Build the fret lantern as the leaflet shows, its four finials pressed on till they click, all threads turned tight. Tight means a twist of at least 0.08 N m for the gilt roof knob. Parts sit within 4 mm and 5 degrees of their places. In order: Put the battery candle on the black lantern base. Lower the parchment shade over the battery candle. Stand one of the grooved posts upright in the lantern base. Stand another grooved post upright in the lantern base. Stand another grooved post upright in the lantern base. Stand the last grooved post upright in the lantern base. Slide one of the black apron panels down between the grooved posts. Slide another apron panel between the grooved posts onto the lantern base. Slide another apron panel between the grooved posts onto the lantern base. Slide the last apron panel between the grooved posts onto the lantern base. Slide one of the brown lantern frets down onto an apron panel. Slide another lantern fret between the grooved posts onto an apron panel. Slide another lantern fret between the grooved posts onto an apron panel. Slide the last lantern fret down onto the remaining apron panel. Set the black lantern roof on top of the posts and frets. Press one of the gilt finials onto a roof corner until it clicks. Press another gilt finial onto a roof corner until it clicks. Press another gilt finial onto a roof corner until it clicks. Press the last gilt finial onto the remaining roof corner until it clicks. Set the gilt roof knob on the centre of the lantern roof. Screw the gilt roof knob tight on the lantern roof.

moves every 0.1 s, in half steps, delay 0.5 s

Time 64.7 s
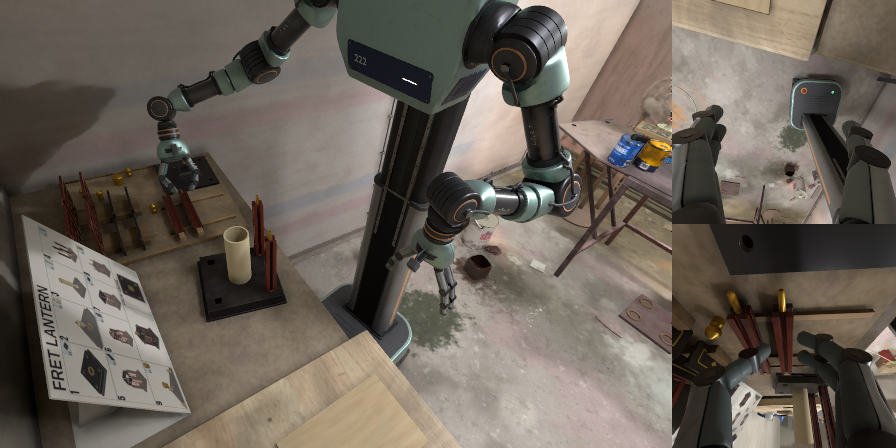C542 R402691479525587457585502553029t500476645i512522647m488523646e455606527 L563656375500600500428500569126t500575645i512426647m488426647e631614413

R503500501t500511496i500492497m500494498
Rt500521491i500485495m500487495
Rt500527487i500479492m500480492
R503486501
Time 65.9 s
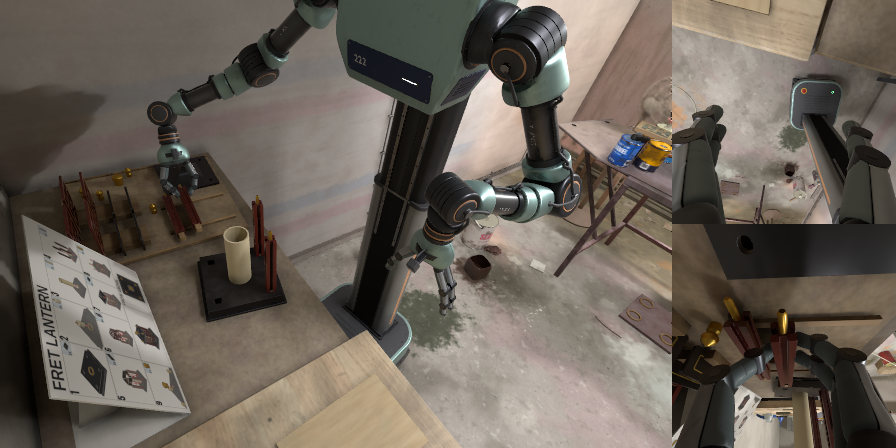C542 R401691478525587457585502553018t500483644i512517646m488518646e455607527 L563656375500600500428500569126t500575645i512426647m488426647e631614413

R530440388486420556500
R535450389484422556500
R540460394481422555500
R546466395477422552500
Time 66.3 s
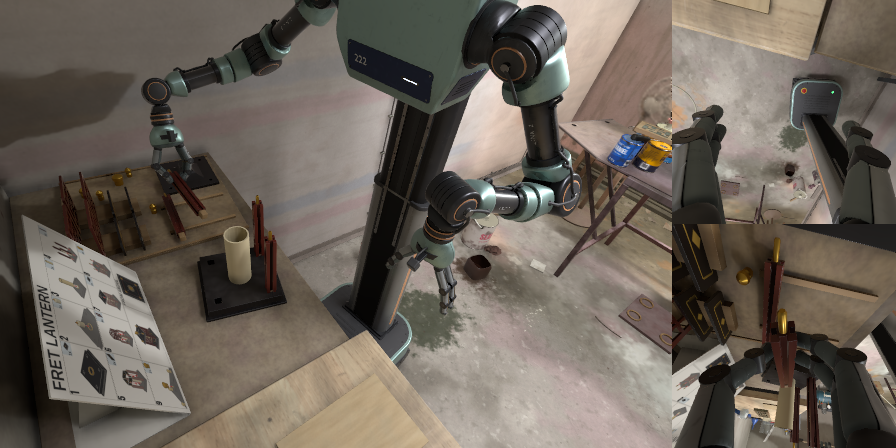C542 R402672469518590462566518573018t500483644i512517646m488518646e456603535 L563656375500600500428500569126t500575645i512426647m488426647e631614413

R552472398474422552500
R559476399472422551500
R564482403471424549500
R567484408469426546500t500523489m500479491
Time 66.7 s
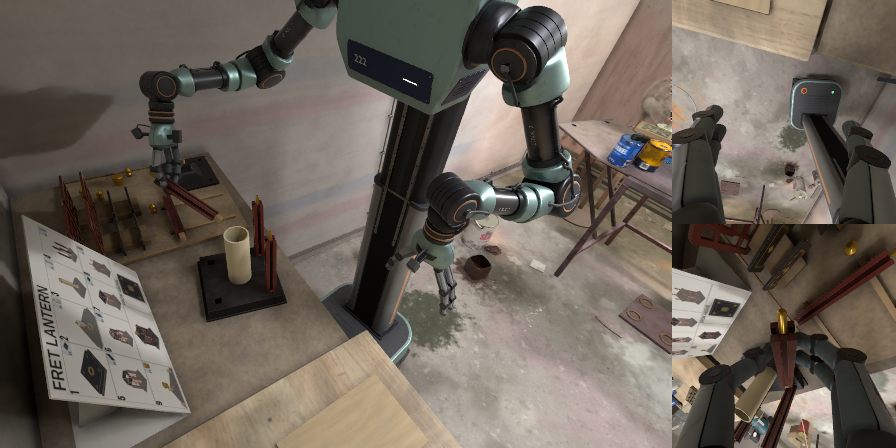C542 R407659445503591460504540591018t500483644i512517646m488518646e460610527 L563656375500600500428500569126t500575645i512426647m488426647e631614413

R570488413467426542500
R573492419464426542500
R574496425465430539500
R572500433466436533500
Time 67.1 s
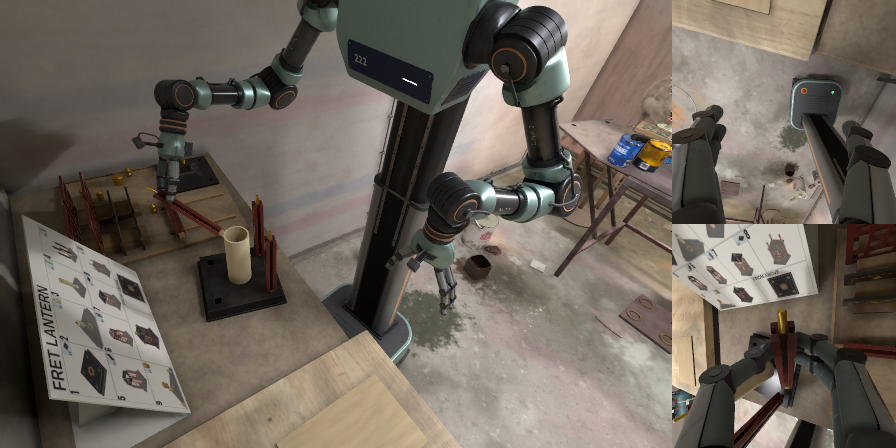C542 R418653422497582443439544566018t500483644i512517646m488518646e471619515 L563656375500600500428500569126t500575645i512426647m488426647e631614413

R566502443469444527500
R555506459475456521500
R536512475483470514500
R521510488489484509500
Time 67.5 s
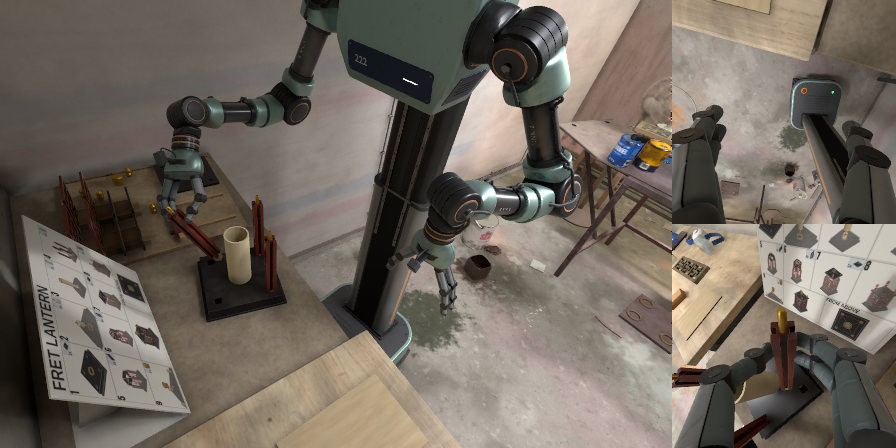C542 R433650402509566426405527513018t500483644i512517646m488518646e481624504 L563656375500600500428500569126t500575645i512426647m488426647e631614413

R508504498495494503500
hold
hold
hold
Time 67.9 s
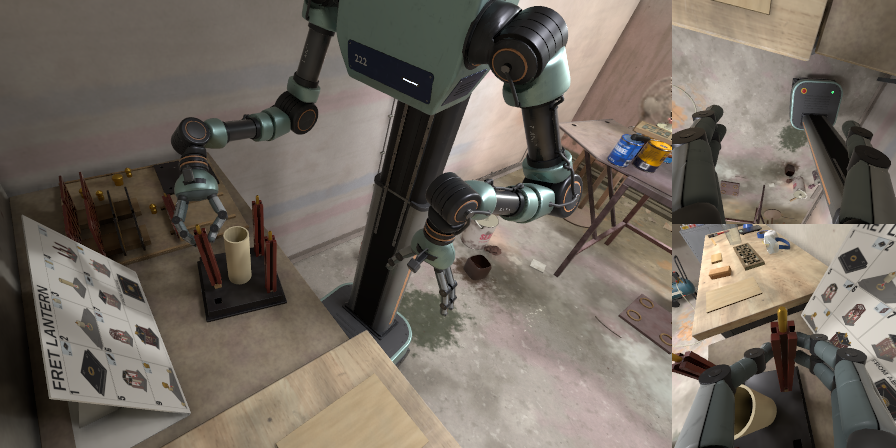C542 R448651389528553420405505470018t500483644i512517646m488518646e486625494 L563656375500600500428500569126t500575645i512426647m488426647e631614413

R501498502
hold
hold
R502500503496502500500
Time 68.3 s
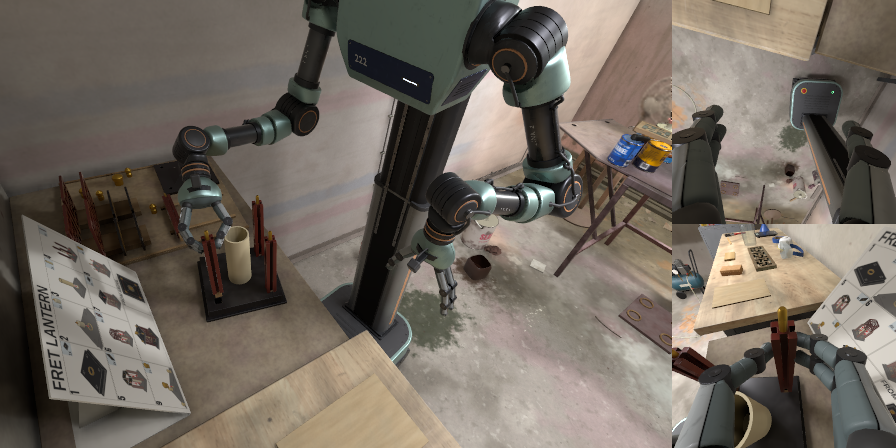C542 R450652387532550420407500463017t500483644i512517646m488518646e486625492 L563656375500600500428500569126t500575645i512426647m488426647e631614413

R503504505494504501500
R503508505494506501500
R502506503494506501500
hold
R501500502
hold
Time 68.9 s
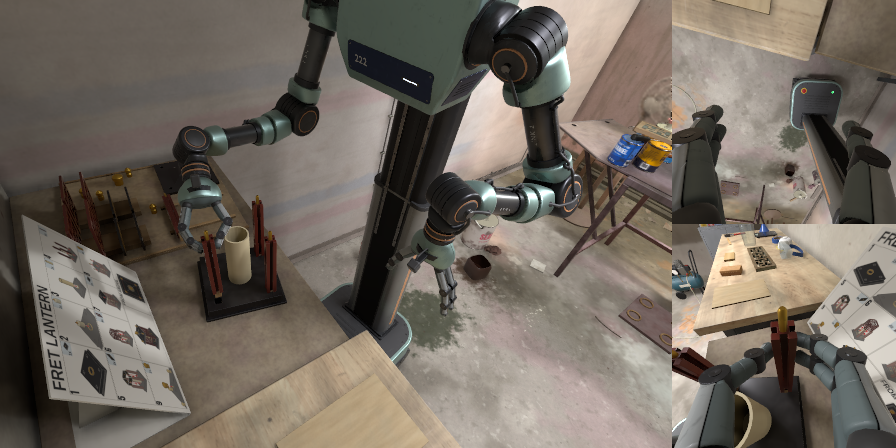C542 R450652387532549419407500463017t500483644i512517646m488518646e487625492 L563656375500600500428500569126t500575645i512426647m488426647e631614413

hold
hold
hold
R501502502499502498500
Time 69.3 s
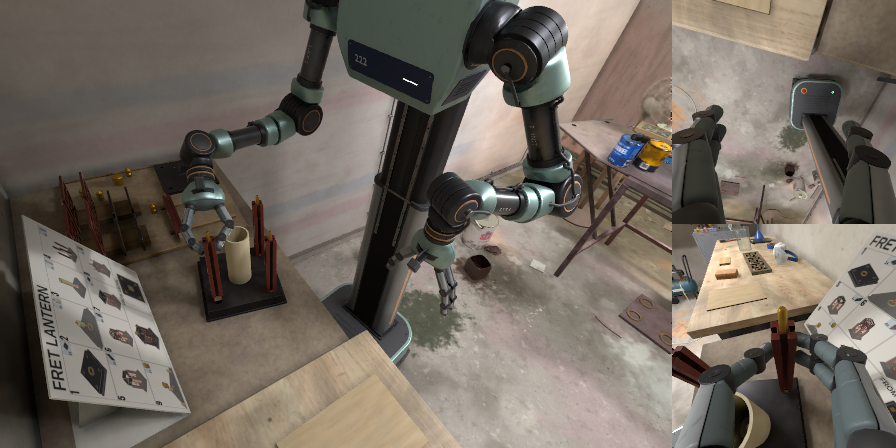C542 R450654388529546416406498467017t500483644i512517646m488518646e489625494 L563656375500600500428500569126t500575645i512426647m488426647e631614413

R501508502
R502510503
R501508502
R501510502
R501510502
R501510502
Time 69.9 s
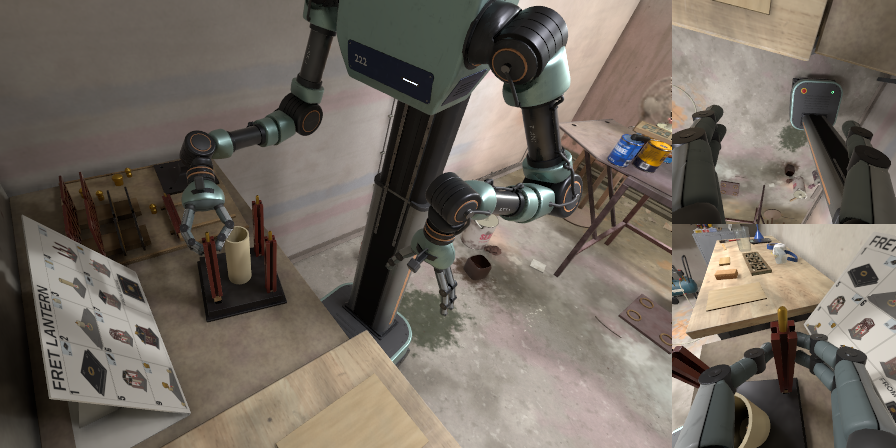C542 R450654387528546416406498467017t500483644i512517646m488518646e489625494 L563656375500600500428500569126t500575645i512426647m488426647e631614413

R501508502
R501508502
R501510502
R501510502
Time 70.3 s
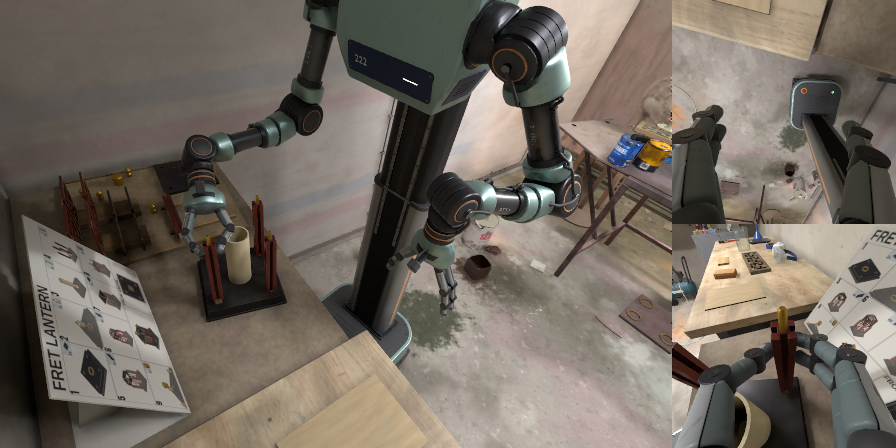C542 R450657387528546416405498467017t500483644i512517646m488518646e489625494 L563656375500600500428500569126t500575645i512426647m488426647e631614413

R501508502
hold
hold
Rt500522490i500480492m500478490
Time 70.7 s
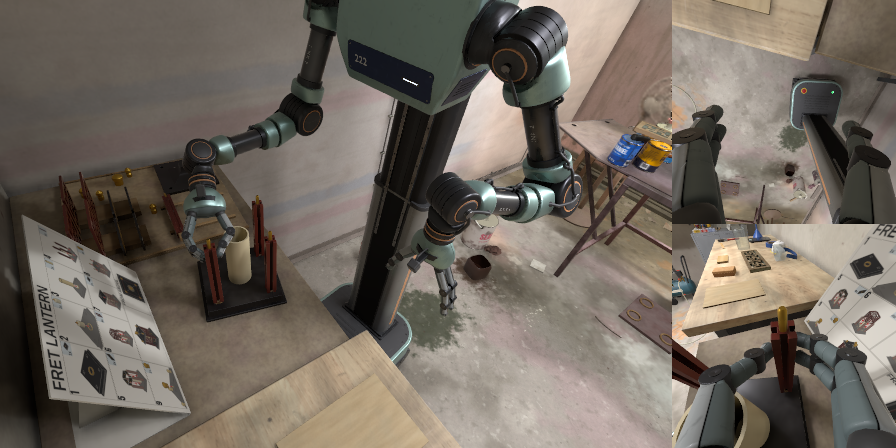C542 R450659387528546416405498467017t500483644i512517646m488518646e489625494 L563656375500600500428500569126t500575645i512426647m488426647e631614413

hold
Rt500517493i500485494m500483493
R501502502t500506498i500495498m500494498
Rt500499500i500501500m500501500
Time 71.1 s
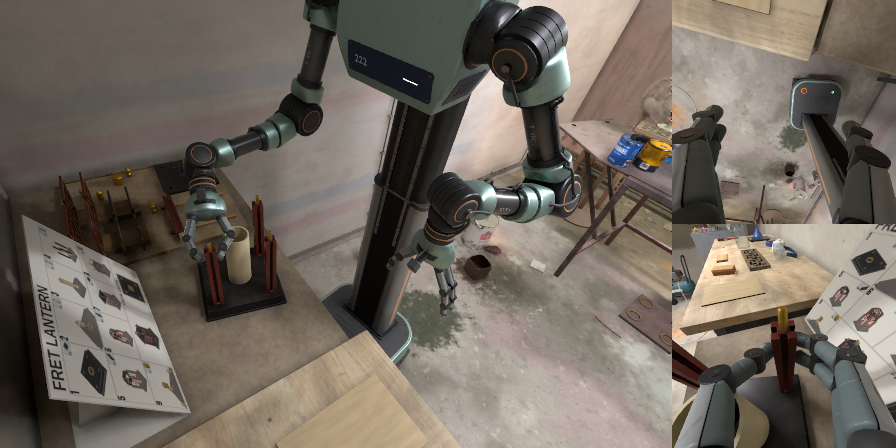C542 R450661387528546416405498467017t500483644i512517646m488518646e489625493 L563656375500600500428500569126t500575645i512426647m488426647e631614413

Rt500498500i500502500m500503500
R502500503t500497500i500503500m500503500
R501496502t500497500i500504500m500504500
R501494502t500496500i500505500m500504500
R501494502
R500492504i500503500
R497478515t500498500
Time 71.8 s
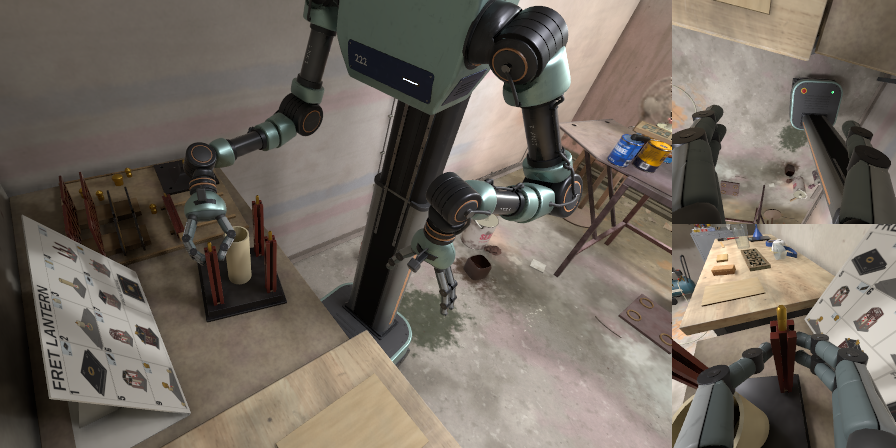C542 R451661387528546416405498467022t500480645i512518646m488519646e489625493 L563656375500600500428500569126t500575645i512426647m488426647e631614413

R492464526
R488458532501504495500
R483464535505512488500t500496500i500504500m500505500
R476482542509524476500
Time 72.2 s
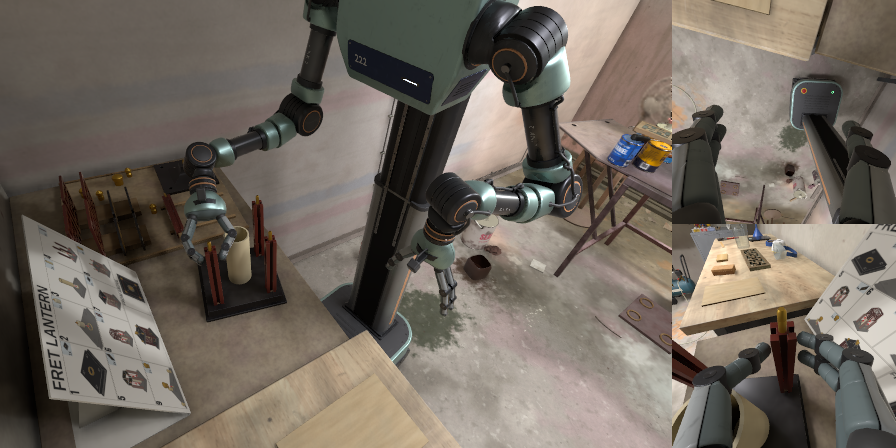C542 R450661387528546416405498467030t500476645i512523646m488523646e489625494 L563656375500600500428500569126t500575645i512426647m488426647e631614413

R469500550516538463500m500504500
R462514561521550453500
R456520567525558444500
R450526573527564438500
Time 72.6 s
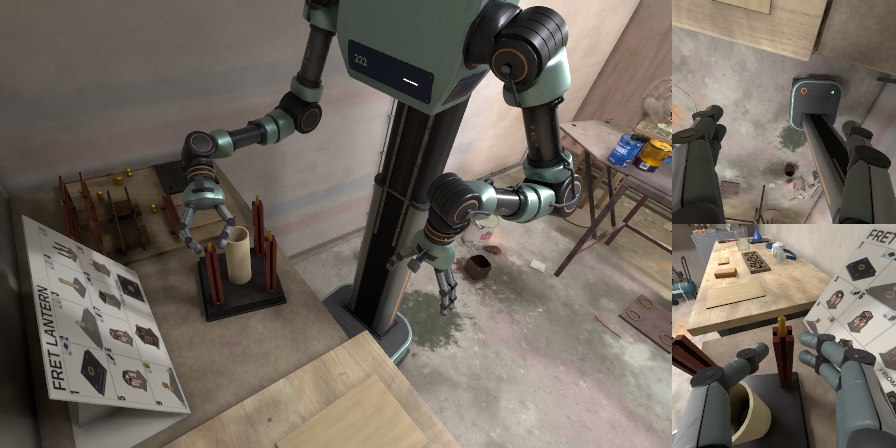C542 R449655391528546416405500469033t500474645i512524646m488524646e488625498 L563656375500600500428500569126t500575645i512426647m488426647e631614413

R450530573527564438500
R451532572527564438500
R450534573527564438500
R450534573528564440500
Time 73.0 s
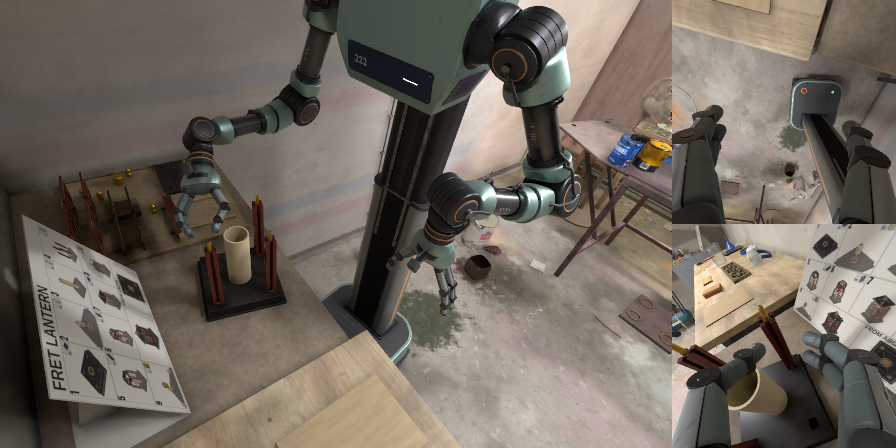C542 R442654402518550415404526495040t500471645i512528646m488528646e486625509 L563656375500600500428500569126t500575645i512426647m488426647e631614413

R450534573529564439500
R448538574528566437500
R447538572528566437500
R447540572528566437500
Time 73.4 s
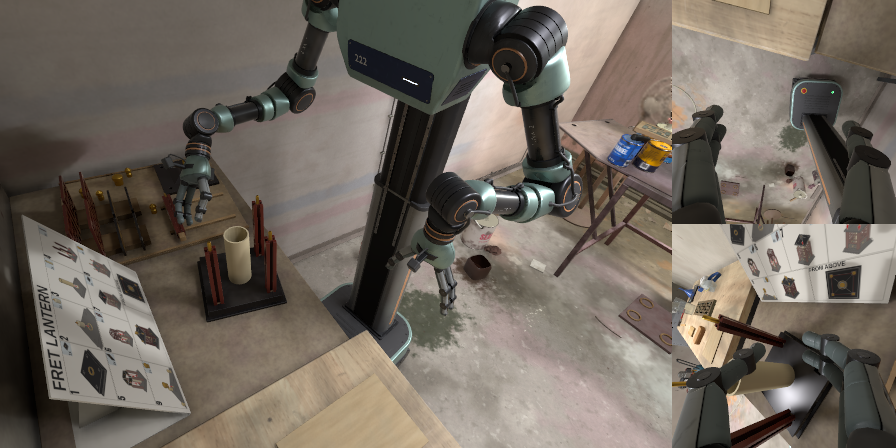C542 R431661417504562422434560544041t500471645i512528646m488529646e481621522 L563656375500600500428500569126t500575645i512426647m488426647e631614413

R446540570527564438500
R447544572528564440500
R449544568527560443500
R458540559524552449500
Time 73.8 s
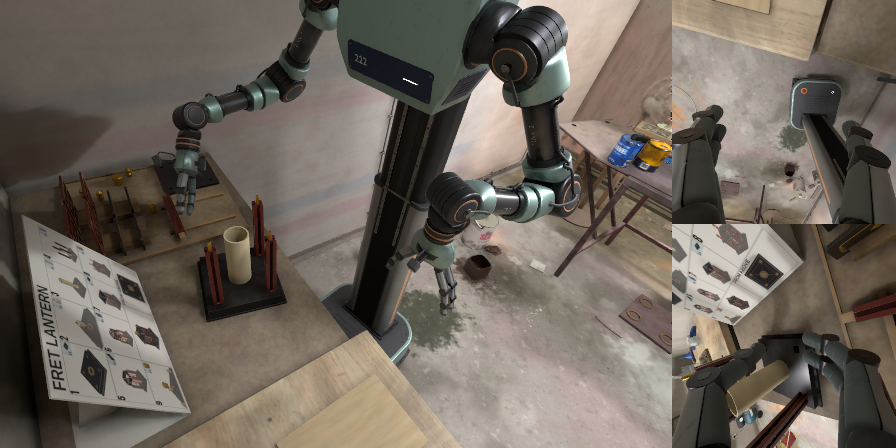C542 R419669433502576435492565576041t500471645i512528646m488529646e473616528 L563656375500600500428500569126t500575645i512426647m488426647e631614413

R465536548518542459500
R476534535514530471500
R486528524511520482500
R495516512507510492500
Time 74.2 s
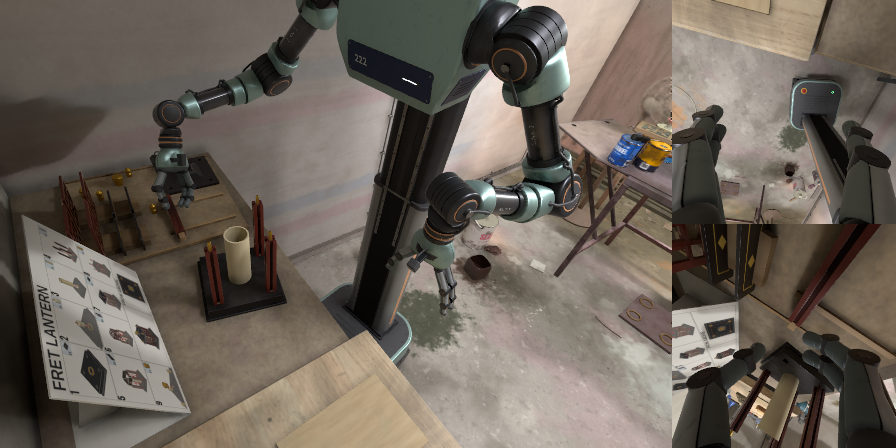C542 R407679448512585449554538575041t500471645i512528646m488529646e463612525 L563656375500600500428500569126t500575645i512426647m488426647e631614413

hold
hold
hold
R504514500t500504500i500495500m500495500
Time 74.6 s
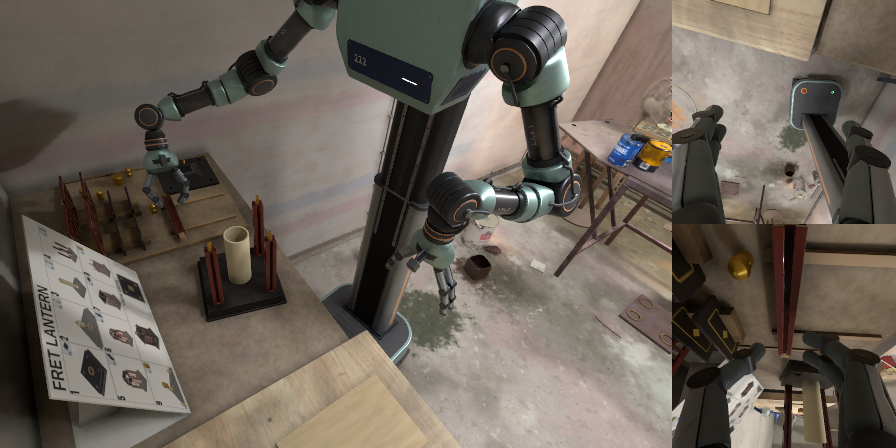C542 R399687459524586455583506556041t500471645i512528646m488529646e454609515 L563656375500600500428500569126t500575645i512426647m488426647e631614413

R506530499501498502500
R504536500t500504500
R502530499t500504500i500495500m500495500
R503518501t500504500i500495500m500495500
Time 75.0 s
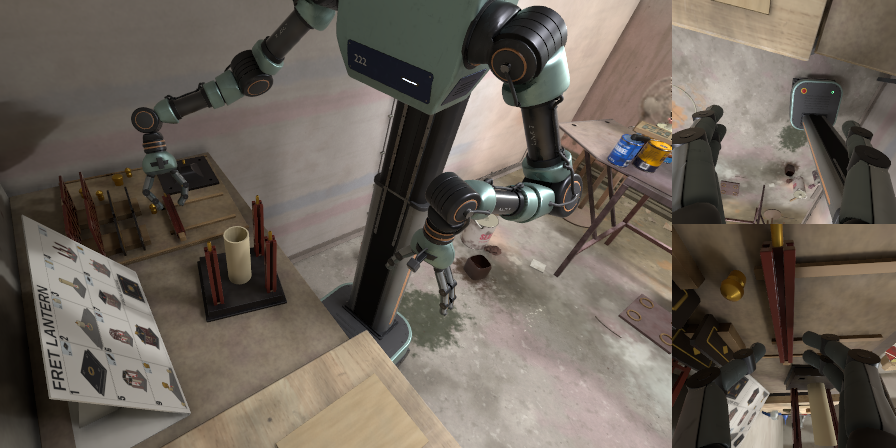C542 R399690460525586457585501552041t500471645i512528646m488529646e452609513 L563656375500600500428500569126t500575645i512426647m488426647e631614413

R503506501t500504500
Rt500504500i500495500m500495500
R501498502t500504500i500495500m500496500
Rt500504500m500495500
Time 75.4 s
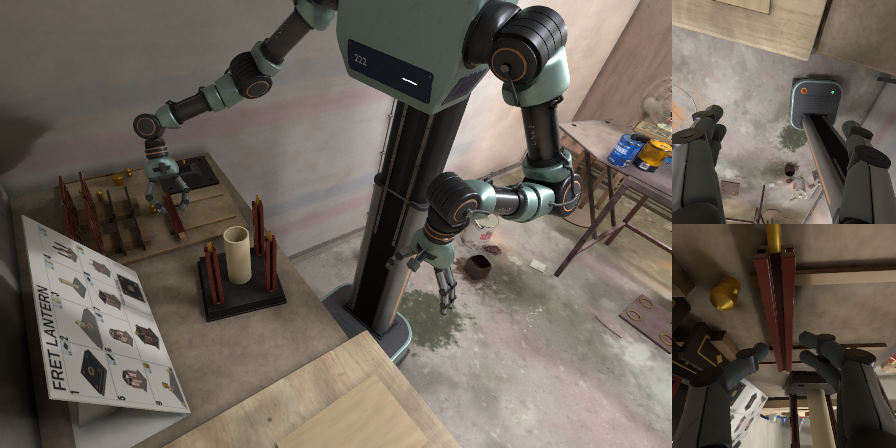C542 R399695460525587457585502553033t500474645i512524646m488524646e452609509 L563656375500600500428500569126t500575645i512426647m488426647e631614413

Rt500499500i500499500m500499500
Rt500509496i500493497m500493497
Rt500519491i500485494m500486494
Rt500527488i500480492m500481492
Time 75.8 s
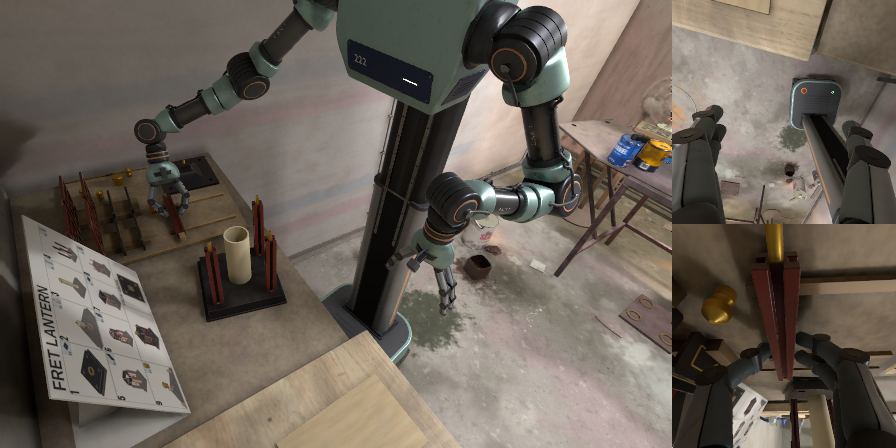C542 R399698460525587457585502553023t500479645i512519646m488519646e451608506 L563656375500600500428500569126t500575645i512426647m488426647e631614413

Rt500525488i500481492
Rt500524489
Rm500481492
hold
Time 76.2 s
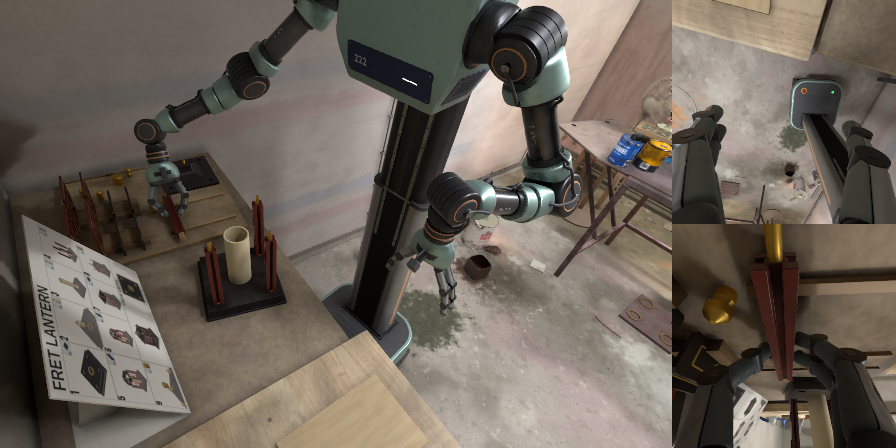C542 R399698460525587457585502553020t500480645i512517646m488517646e451608506 L563656375500600500428500569126t500575645i512426647m488426647e631614413

R503494501
R503478501
R502458499498500501500
R507450496495492507500
R514448492493482516500
R524456482485468527500
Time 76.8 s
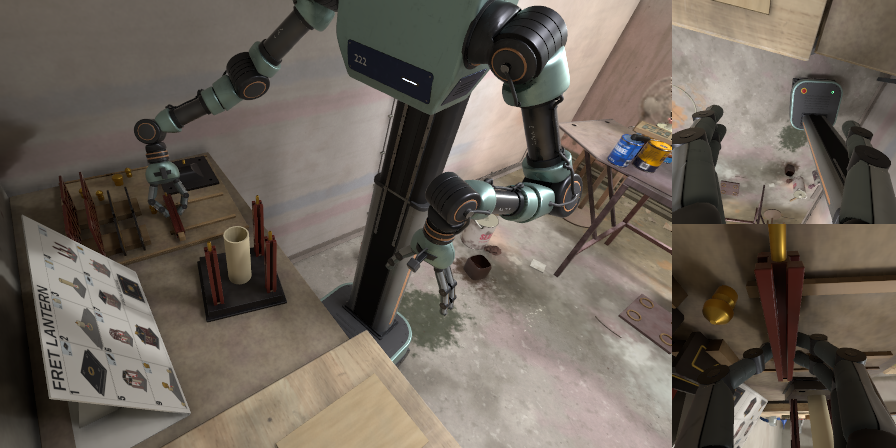C542 R399698460525587457585502553018t500482644i512516646m488517646e451608506 L563656375500600500428500569126t500575645i512426647m488426647e631614413

R531460470479456540500
R540464461475446549500
R542464457472440555500
R543466459472438555500
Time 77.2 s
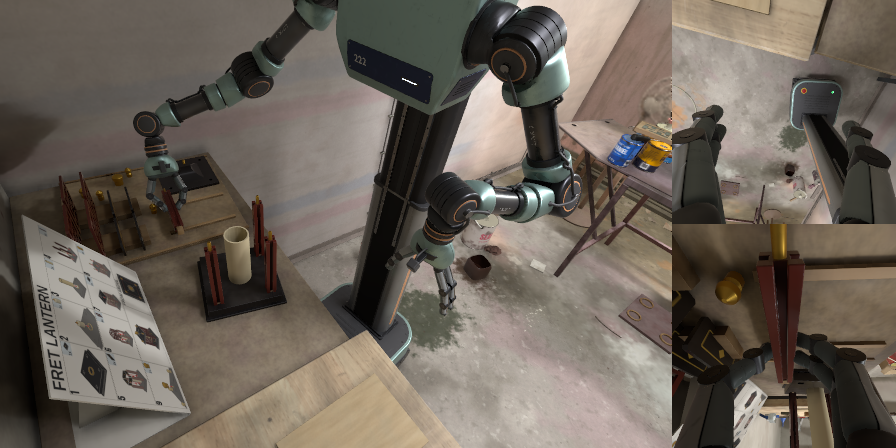C542 R399691460524587457583505555018t500482644i512516646m488517646e454609513 L563656375500600500428500569126t500575645i512426647m488426647e631614413

R545466458470434556500
R542470457470434556500
R542472457470436556500
R542474457470436556500
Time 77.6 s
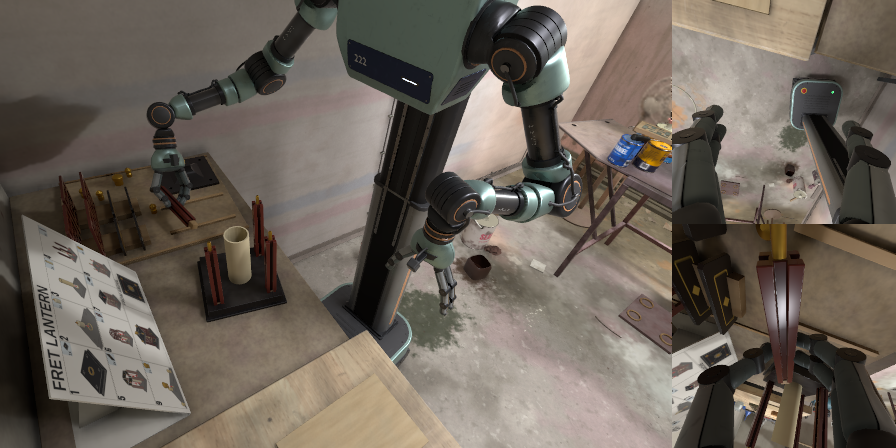C542 R405683454514586451558533575018t500482644i512516646m488517646e461612525 L563656375500600500428500569126t500575645i512426647m488426647e631614413

R542474457470436559500
R540476458471436558500
R540478458471436558500
R540480458471436558500
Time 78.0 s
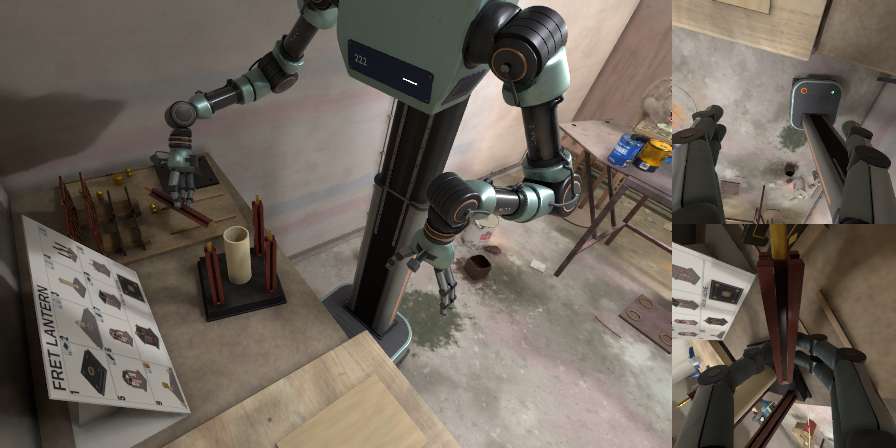C542 R414676444506578438499562578018t500482644i512516646m488517646e469613532 L563656375500600500428500569126t500575645i512426647m488426647e631614413

R540482458471434558500
R539482456471434558500
R536484458472438555500
R531490466476448546500
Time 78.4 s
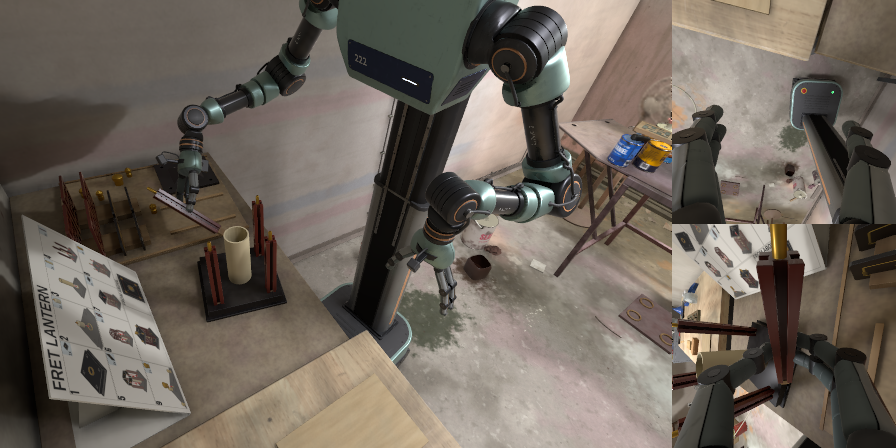C542 R423670434508566425440563549018t500482644i512516646m488517646e474615533 L563656375500600500428500569126t500575645i512426647m488426647e631614413

R526494473481458539500
R519502480486470529500
R514508488491480517500
R509506495495490507500
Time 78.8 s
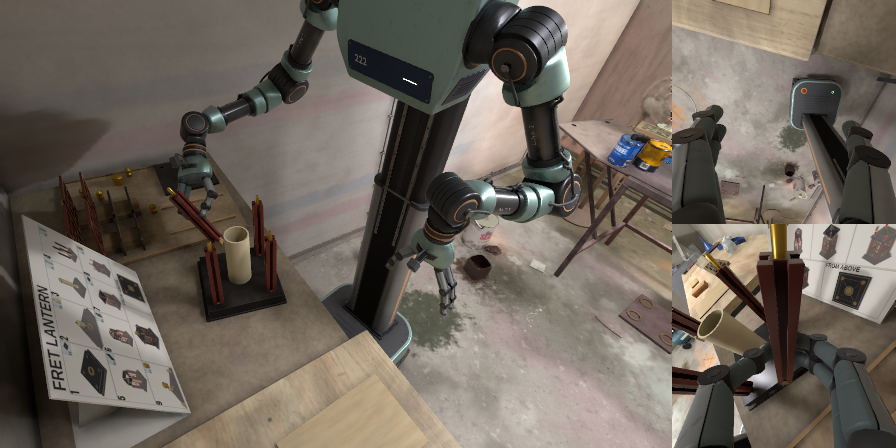C542 R431666425520554419406534500018t500482644i512516646m488517646e476618526 L563656375500600500428500569126t500575645i512426647m488426647e631614413

hold
R501496502501500502500
hold
hold
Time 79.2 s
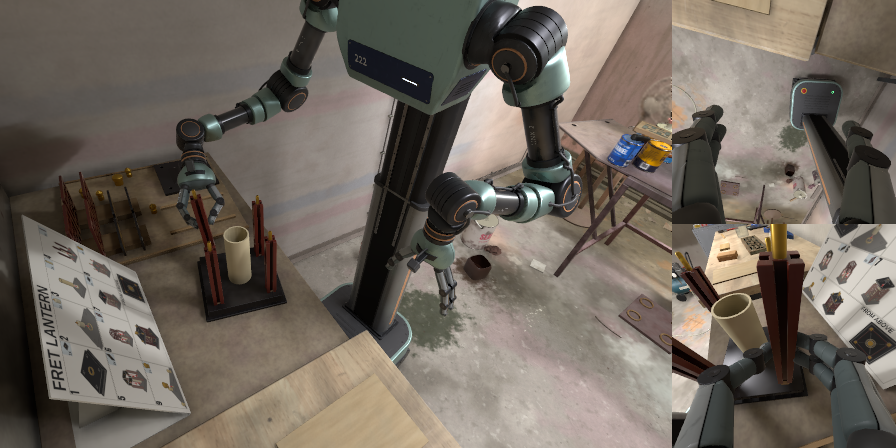C542 R437666418531550419406504467018t500482644i512516646m488517646e477621518 L563656375500600500428500569126t500575645i512426647m488426647e631614413

hold
R501502502497502499500
R500504504494504501500
R500508504492506502500
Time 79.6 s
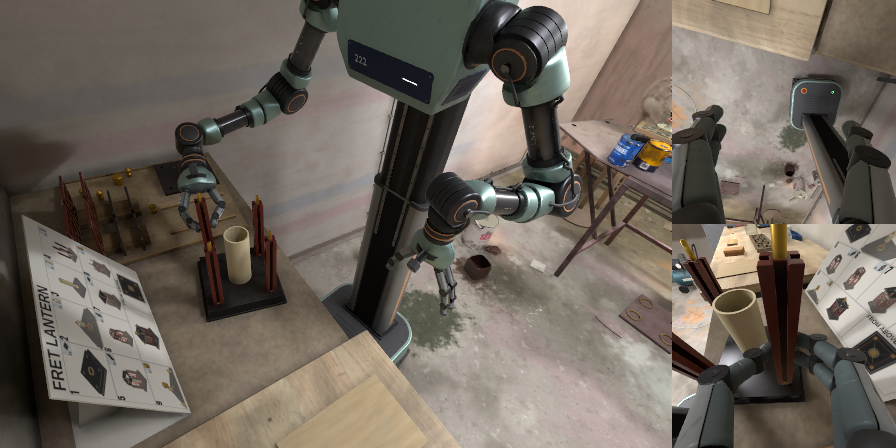C542 R438667417533549419407500462018t500482644i512516646m488517646e477621517 L563656375500600500428500569126t500575645i512426647m488426647e631614413

R502508503494504501500
hold
R501500502
hold
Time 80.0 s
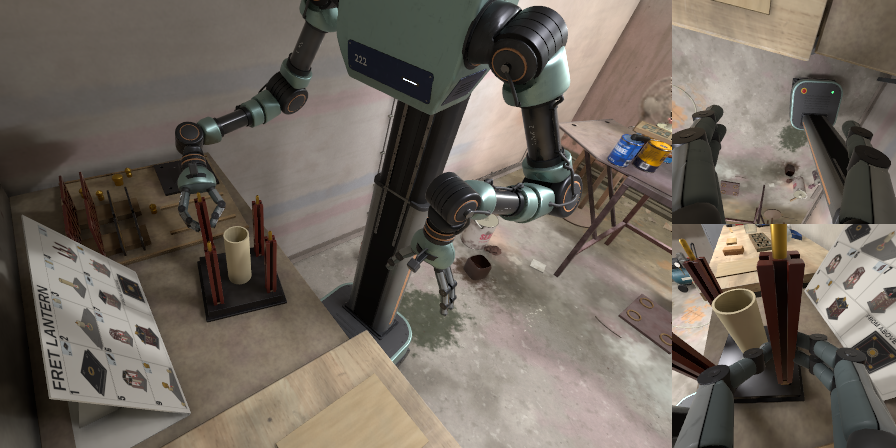C542 R438667417532549419407500463018t500482644i512516646m488517646e477621517 L563656375500600500428500569126t500575645i512426647m488426647e631614413

hold
hold
R503500501498502501500
R503504501t500523490m500480491
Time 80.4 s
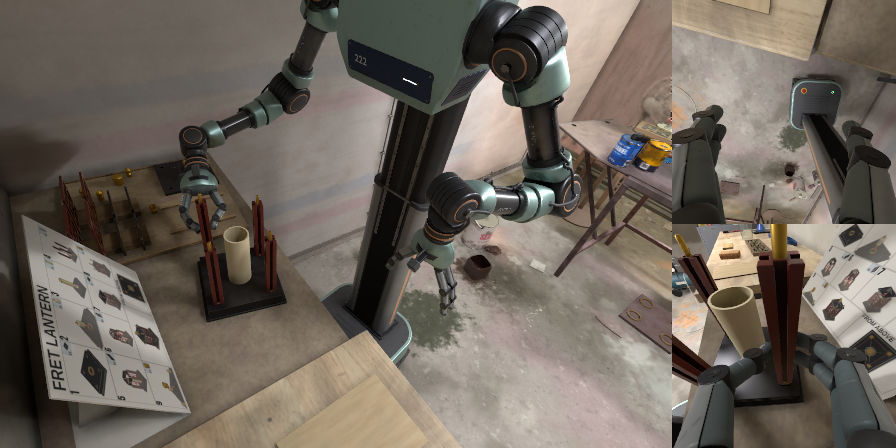C542 R438668418530546416406498465018t500482644i512516646m488517646e478621518 L563656375500600500428500569126t500575645i512426647m488426647e631614413

R503508501
R500510500
R500510500
R503510501
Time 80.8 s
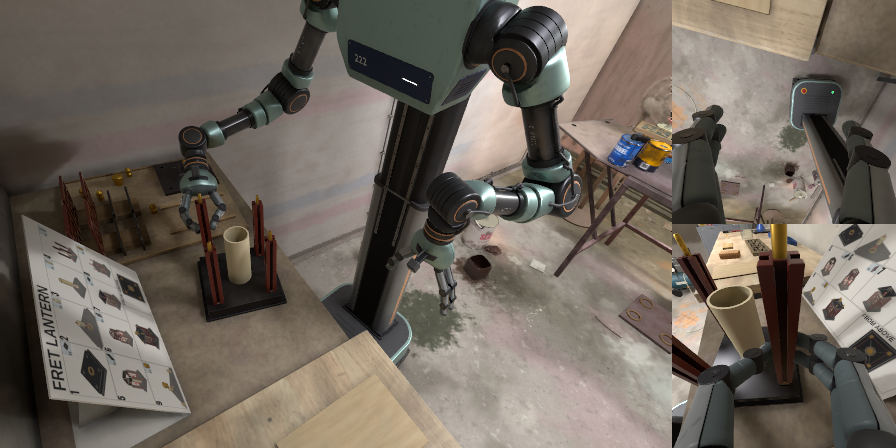C542 R438669418530546416406498466018t500482644i512516646m488517646e478621518 L563656375500600500428500569126t500575645i512426647m488426647e631614413

R504510502
R501508502
R501508502
R501508502
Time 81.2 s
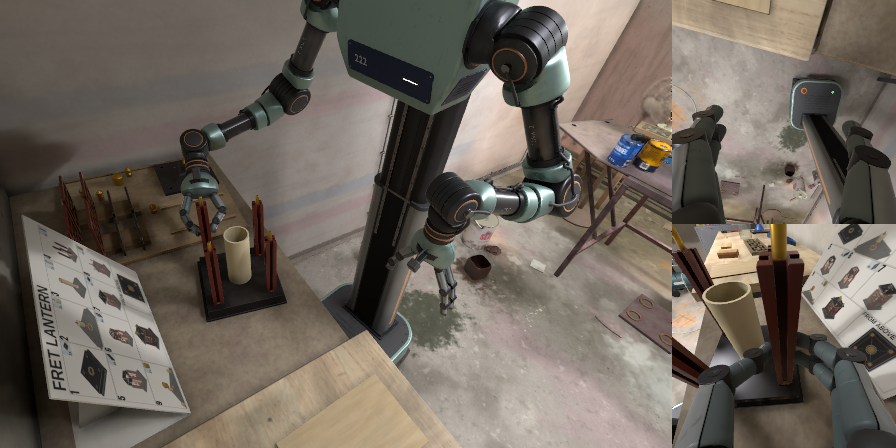C542 R438671417529546416406497466018t500482644i512516646m488517646e478622517 L563656375500600500428500569126t500575645i512426647m488426647e631614413

R501510502
R501510502
R503506501
hold
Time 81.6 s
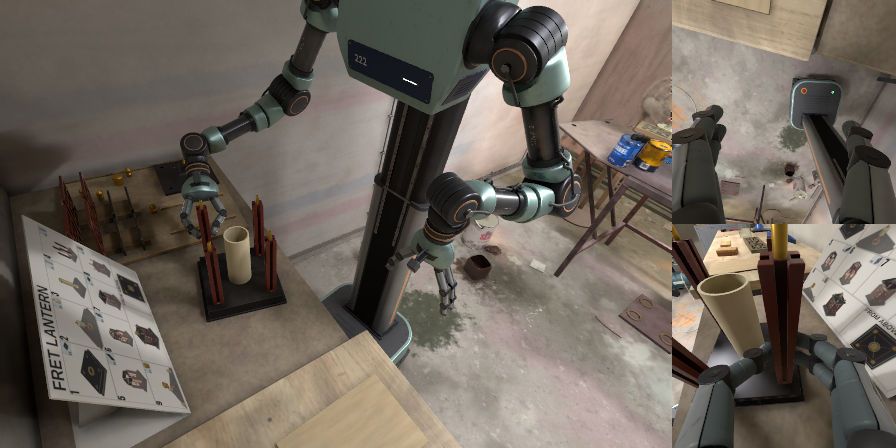C542 R438673417529546416406497466018t500482644i512516646m488517646e479622516 L563656375500600500428500569126t500575645i512426647m488426647e631614413

hold
R501502502t500517493i500486495m500485494
Rt500506498i500495498m500495498
Rt500499500i500501500m500501500
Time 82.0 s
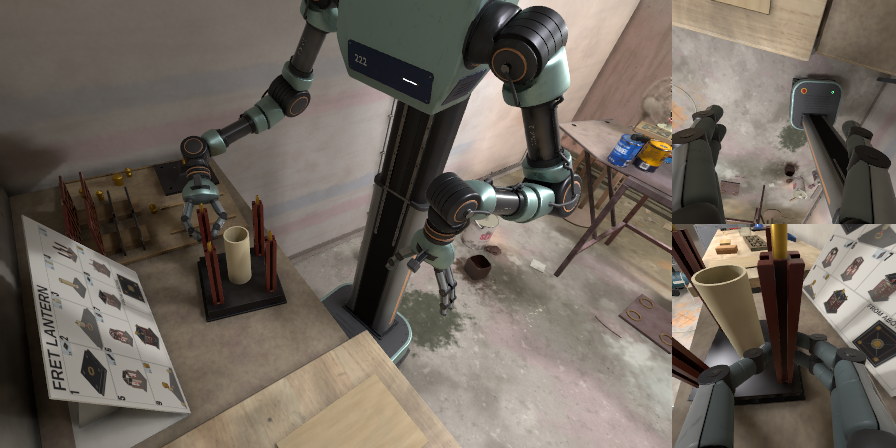C542 R438676417529546416406497466018t500482644i512516646m488517646e479622515 L563656375500600500428500569126t500575645i512426647m488426647e631614413

R501500502t500498500i500502500m500502500
Rt500497500i500503500m500503500
R501496502t500496500i500504500m500504500
hold
R502492503i500504500m500503500
R498478513m500502500
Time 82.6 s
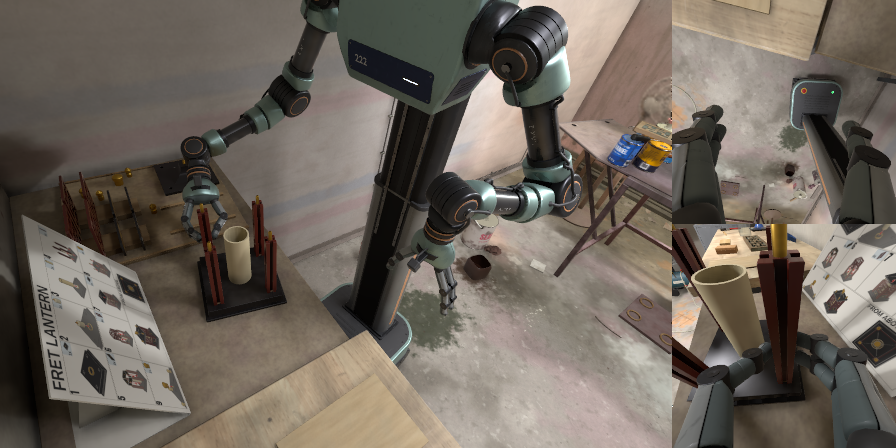C542 R438676417529546416406497466021t500480645i512518646m488518646e479622514 L563656375500600500428500569126t500575645i512426647m488426647e631614413

R491464524t500503500i500498500m500497500
R483456531502500503500t500502500m500497500
R472458535508500507500t500510497i500491498m500491498
R447470544518500515500t500501500i500499500m500499500
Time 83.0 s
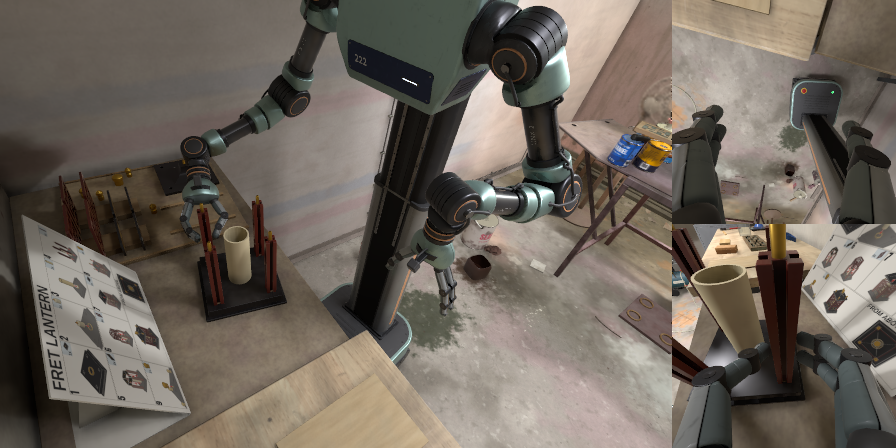C542 R438676417529546416406497466028t500476645i512521646m488522646e479622515 L563656375500600500428500569126t500575645i512426647m488426647e631614413

R424488553526500522500t500509497i500493498m500493498
R405500559535500528500t500497502i500502501m500502501
R398510564539500531500t500504499i500496499m500496499
R397514566539500531500t500495502i500503501m500504501
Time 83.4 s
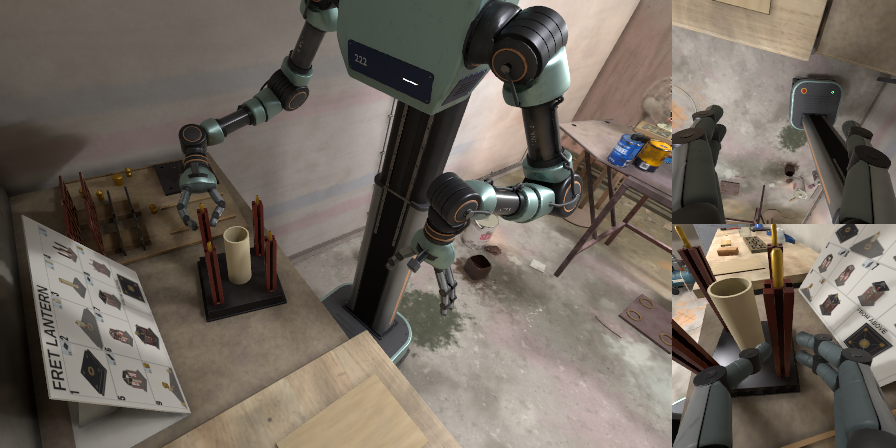C542 R435668422528548417406496466025t500478645i512521646m488520646e477620521 L563656375500600500428500569126t500575645i512426647m488426647e631614413

R397516566539500531500i500503501m500503501
R399520565539500531500t500496502
R401524564539500531500
R400526563540502533500
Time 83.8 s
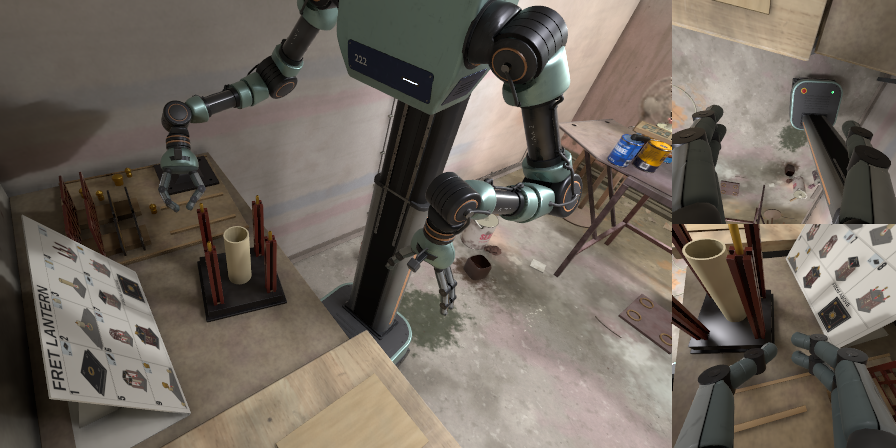C542 R417667434518568429407487464017t500483644i512517645m488516646e468615527 L563656375500600500428500569126t500575645i512426647m488426647e631614413

R402530561539502531500
R408532557537500527500
R419534551533500525500
R444532535523500519500
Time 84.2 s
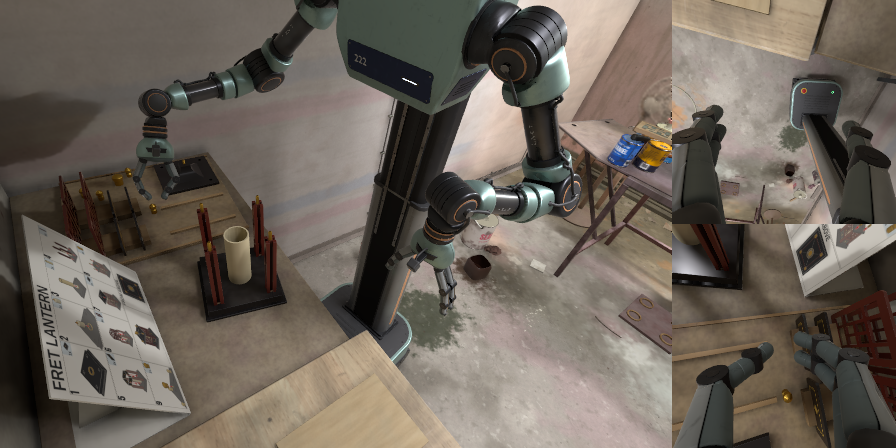C542 R395672448501587451411478459022t500479645i512519646m488519646e459610524 L563656375500600500428500569126t500575645i512426647m488426647e631614413

R468530521514500513500
R489516509507500508500
hold
hold
